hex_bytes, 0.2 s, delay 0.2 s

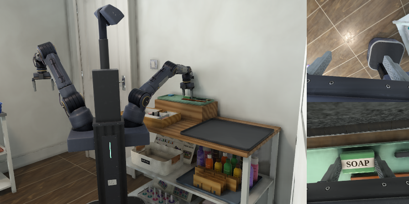R 279 412 2108, 9 99 11, 75 0 -67, 65. L -788 277 1818, 0 100 0, 98 0 19, 110. Base. Camera 552, 0 21 98, 100 2 0

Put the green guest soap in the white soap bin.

8177FF7688008008007B9800800800800800800000800800800
